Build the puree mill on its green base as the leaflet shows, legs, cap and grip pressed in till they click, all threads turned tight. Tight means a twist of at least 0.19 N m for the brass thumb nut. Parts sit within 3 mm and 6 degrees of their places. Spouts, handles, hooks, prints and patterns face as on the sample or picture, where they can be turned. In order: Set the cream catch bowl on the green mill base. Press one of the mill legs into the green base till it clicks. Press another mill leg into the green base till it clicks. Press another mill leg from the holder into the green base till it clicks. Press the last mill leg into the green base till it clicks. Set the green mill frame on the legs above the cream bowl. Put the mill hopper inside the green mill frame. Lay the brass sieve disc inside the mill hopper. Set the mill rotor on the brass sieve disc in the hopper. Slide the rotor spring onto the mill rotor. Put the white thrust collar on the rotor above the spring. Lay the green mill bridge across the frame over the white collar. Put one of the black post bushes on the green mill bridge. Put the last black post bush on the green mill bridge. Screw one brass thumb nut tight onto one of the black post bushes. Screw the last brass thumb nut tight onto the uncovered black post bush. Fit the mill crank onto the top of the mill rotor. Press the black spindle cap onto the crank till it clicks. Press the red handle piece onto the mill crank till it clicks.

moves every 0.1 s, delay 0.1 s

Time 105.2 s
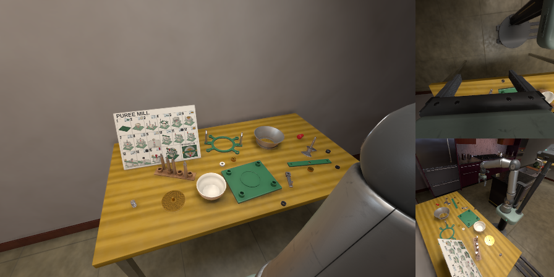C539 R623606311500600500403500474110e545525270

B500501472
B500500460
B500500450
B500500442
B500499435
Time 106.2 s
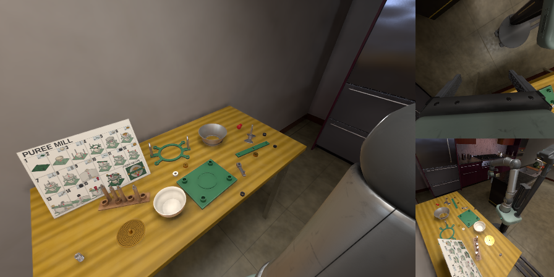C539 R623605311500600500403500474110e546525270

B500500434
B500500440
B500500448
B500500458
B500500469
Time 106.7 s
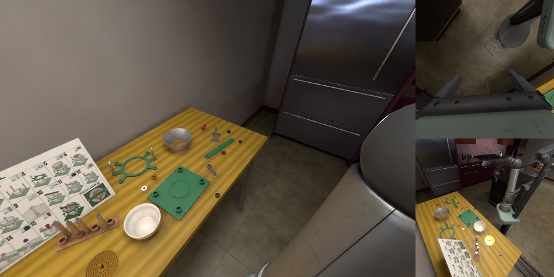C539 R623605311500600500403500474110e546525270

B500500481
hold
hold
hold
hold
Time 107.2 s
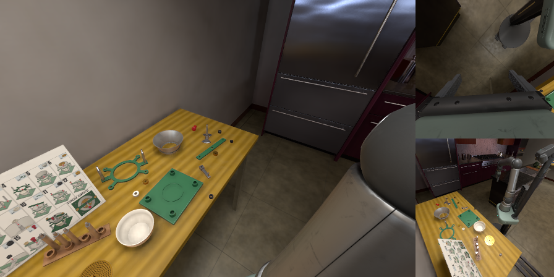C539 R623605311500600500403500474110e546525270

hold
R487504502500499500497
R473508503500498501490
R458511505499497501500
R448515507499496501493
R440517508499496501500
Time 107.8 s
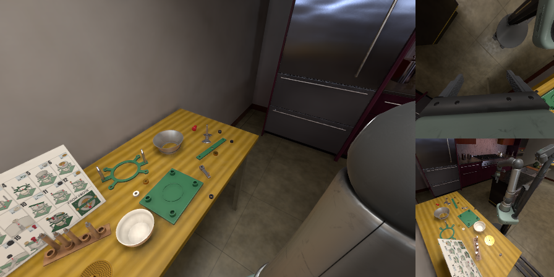C539 R615608312499600500404499473100e539524267

R438517508499496501493
R438518508499495502500
R438518508499495502493
R438518508499496502500
R438517508499496502493
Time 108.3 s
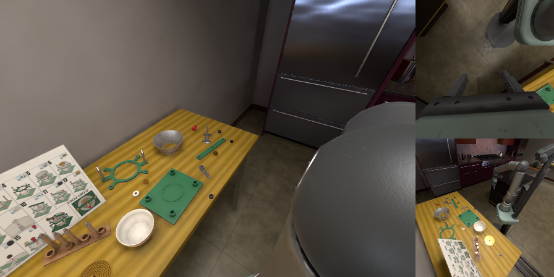C539 R578619318498600497407497464079e524523258

R438517508499495502500e485502490
R438518508499495502492
R438518508500496502500
R438518508500495503493
R437518509499495503500
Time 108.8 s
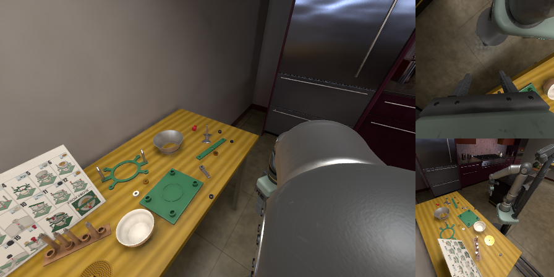C539 R544629322496600495410494456064e517524252

R438518510499496503493
R438517509500496503500
R437517509500495502493
R437518509499495502500
R437518510499496503493
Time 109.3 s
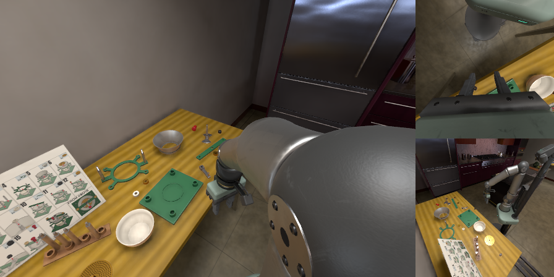C539 R509639327493600493415491448043e523524261

R436517510500496503500
R436517510500495503492e511512563
R436518510500495503500
R437518510500496503494
R439517509500496503500
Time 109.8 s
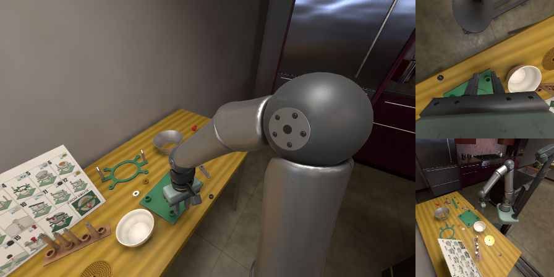C539 R478648331491599491420487442028e529528292

R446515509500496502500
R460512507
R474508505500499502500
R487503503500499502500
R496501502500500501497
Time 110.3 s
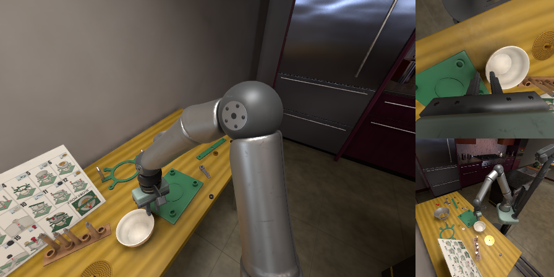C539 R450656334488599490424484436022e517538310

R500501500500500500500
R501500500
hold
hold
R498513500
R497526499
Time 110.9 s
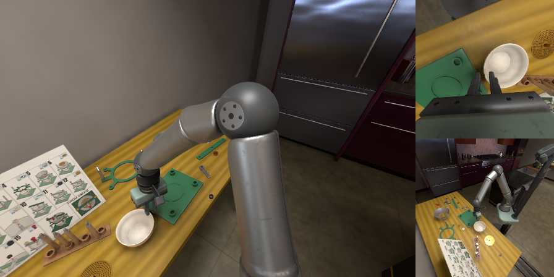C539 R449656335488599490425484436019e517538311

R497528498
R498521498
R499511499
R500504500
hold
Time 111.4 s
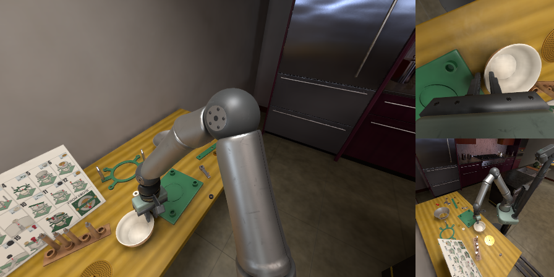C539 R447667334488599490425484436019e512544317

R500500500500500500495
hold
R500499500500500500496
hold
R500500500500500500497
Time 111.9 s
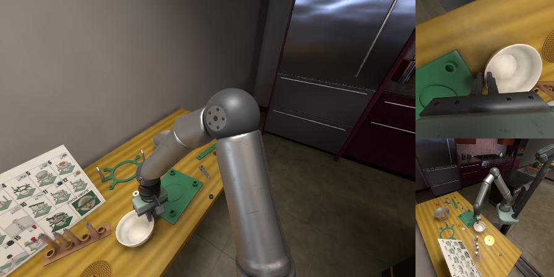C539 R447668334488599490425484436010e512544317

hold
R500500500500500500497
hold
hold
hold
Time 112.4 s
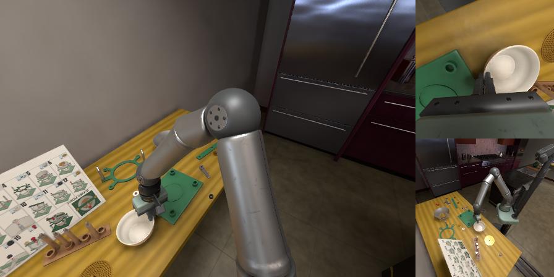C539 R447667334487599489425483436003e512544317

R500491500
R501481501500500500505
R502478504500500501500
R507482511500501500500
R513489520500503500500
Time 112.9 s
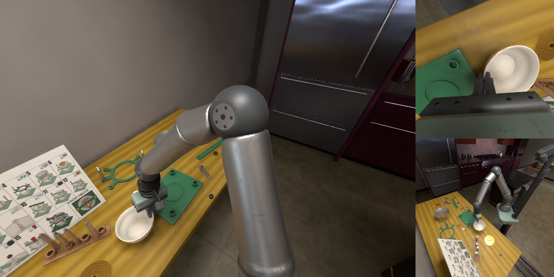C539 R448661335487599490425484436003e515541314

R519494528499504500500e517502507
R524496536499505501500e520505511
R528496542500506501500e520505510
R530495544500506500500e518506510
R529495544500505500500e517507511
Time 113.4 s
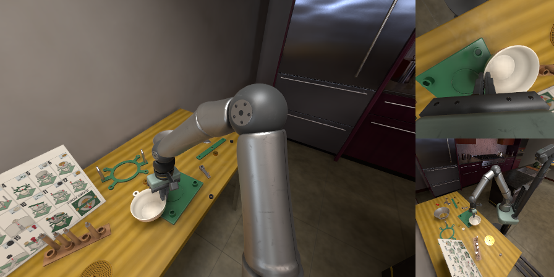C539 R459657352486599490420483442003e524541317

R528495541500505500500e516507510
R525496536500505500500
R518497527500504500500
R512498518
R506499508501501501500
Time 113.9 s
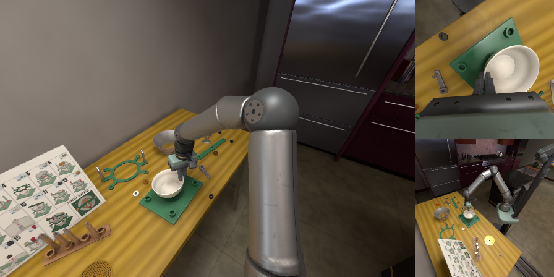C539 R473655371486599491415484450003e531545322

R501499503
R499499500500500500500
hold
R500501499
R500507498499500502500
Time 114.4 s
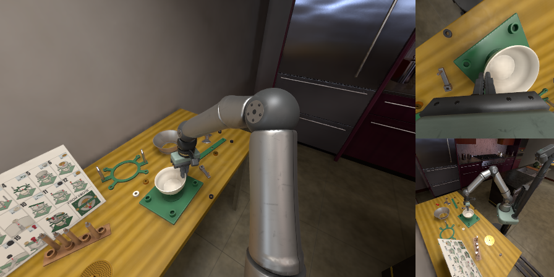C539 R475655375486599492415484451003e532546323

R499514497498500503500
R500516498
R500515499
R500511500
R500507500
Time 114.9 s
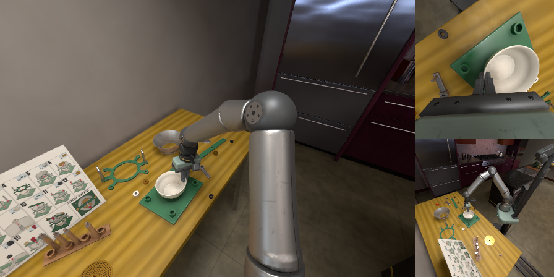C539 R475662374484598490415481451003e532549326

R500504500
hold
hold
R500500500500500500513
R500499500
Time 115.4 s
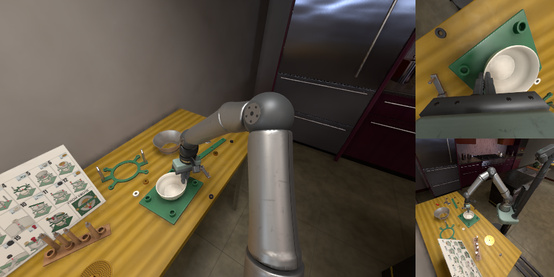C539 R475664374483598491415481451003e532550327

R502490501
R503481502
R500480499
R494483496
R484488488501501499500
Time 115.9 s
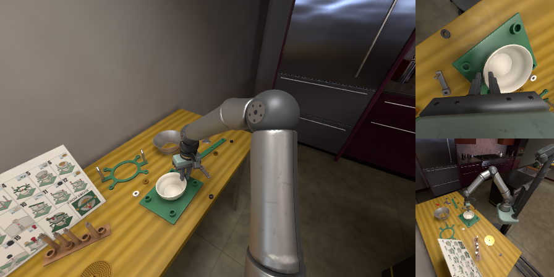C539 R476658374483598491415481451016e533547324

R473491481501501498504
R463492473501501497500
R456490468501501497500e474492488
R453489465501501497500e473494488
R452489466502502497504e471495487
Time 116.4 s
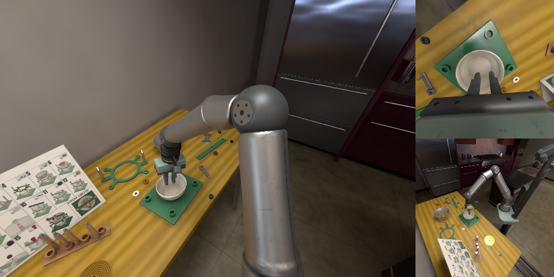C539 R459652362487599493414485452020e523542318

R452489466502502497500
R452488465501501497500
R453489466501501497500
R452489466502501497504
R452489466502501497500
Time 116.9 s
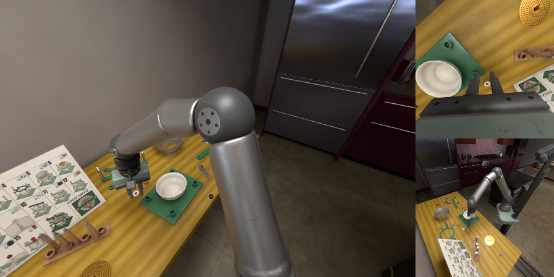C539 R432645343493600496411492454024e506541311

R453489466501502497500
R456490468501502498500
R460491471502501498503
R468498476501501498500e475512497
R476506483
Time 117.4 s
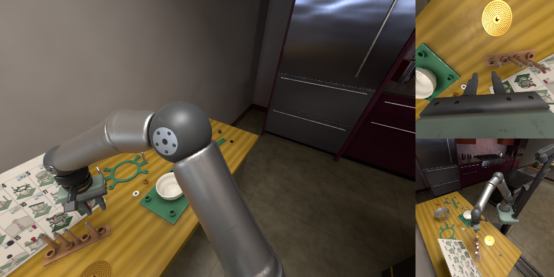C539 R407639325499600499410499457031e488545305

R487513491500500500500
R495516496
R498511499
R500504500500500500500
hold
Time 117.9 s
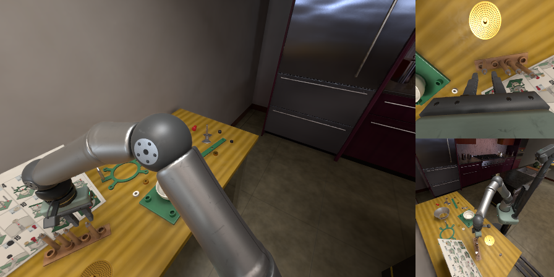C539 R400645320500600500410500457031e482550306

hold
R501510501
R501520501
R500526500
R500526500
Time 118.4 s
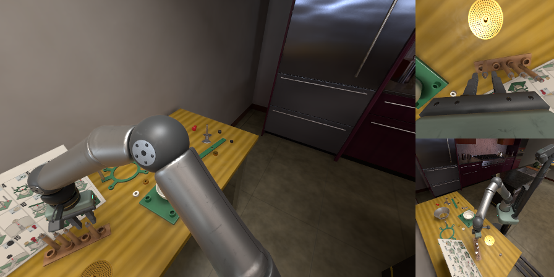C539 R400651320500600500410500457031e480551307

R500522500
R500515500
R500508500
hold
hold
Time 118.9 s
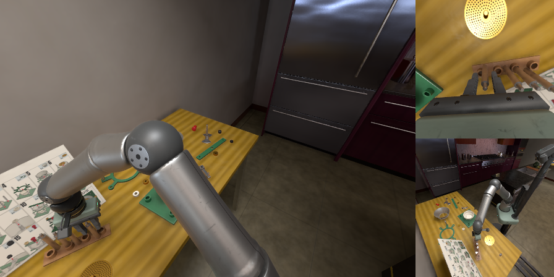C539 R400660320500600500410500457031e477555309

R500499500500500500469
hold
hold
hold
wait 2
R500490500
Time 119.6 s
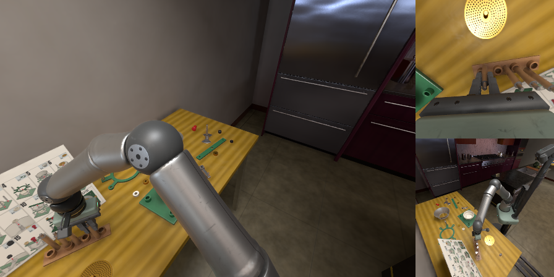C539 R400660320500600500410500457014e477555309

R500480500
R500475500
R501476501
R506482506
R512489512500499500500
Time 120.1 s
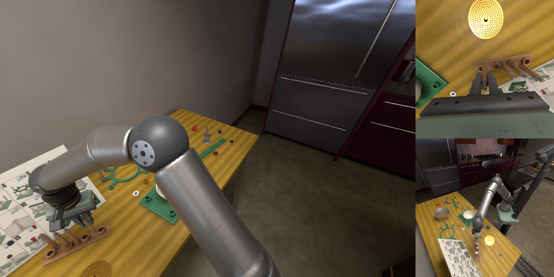C539 R401649321500600500410500457014e480551307

R520496521e517495509
R527500527500498500500
R533502534500498500500
R537503537500498500500
R539503539500498499500
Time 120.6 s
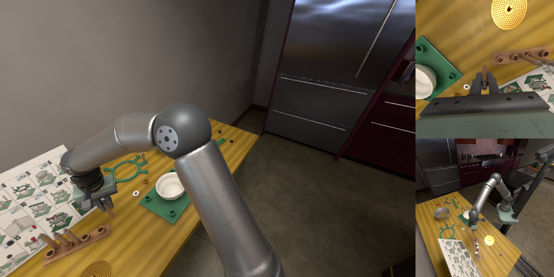C539 R413647333500600500411500455014e490547310

R538502539500497499500
R536502536
R532503532500498500500
R524502524
R515501516500499500500
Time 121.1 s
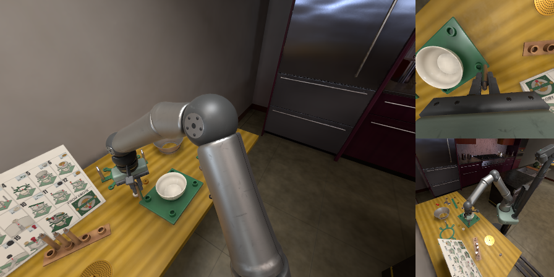C539 R434649355500600500413500450014e502546316

R507500508e507501505
R502500502
hold
hold
hold
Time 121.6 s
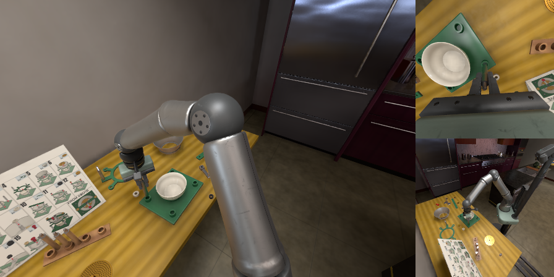C539 R437649358500600500413500450014e505546318

hold
R500506500
R500512500501500499500
R499512500
R500509500
R501510500
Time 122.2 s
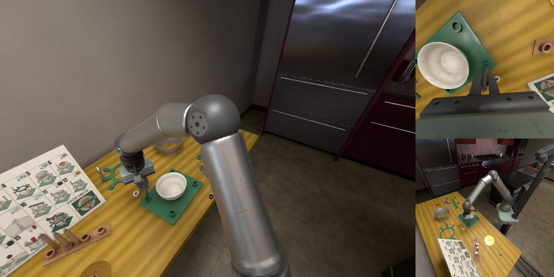C539 R437653357501600500414501450014e504547319

R500512500
R500512500
R500512500
R501515500
R501519500
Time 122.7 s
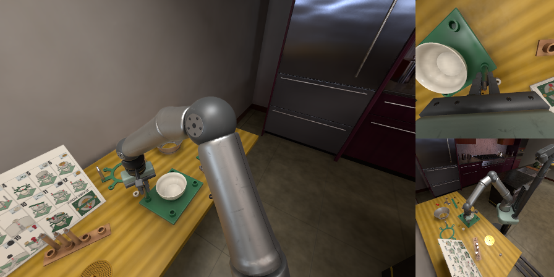C539 R437658358500600500413500450014e502549321

R501520500
hold
R501514500
R501509500
R501505500
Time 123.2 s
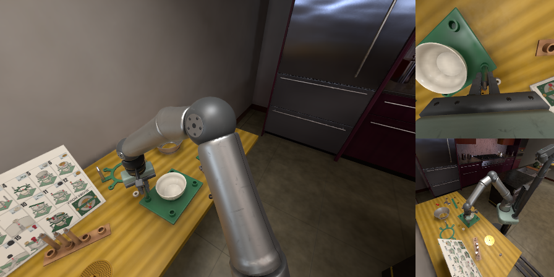C539 R436658358500600500413500450014e502549321

R501501500
hold
hold
R500500500500500500513
R500498500
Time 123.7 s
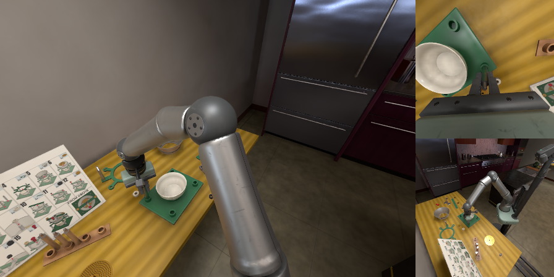C539 R437657357500600500413500450014e503549320

R500489500
R499480500
R500476500
R499476500
R493476497
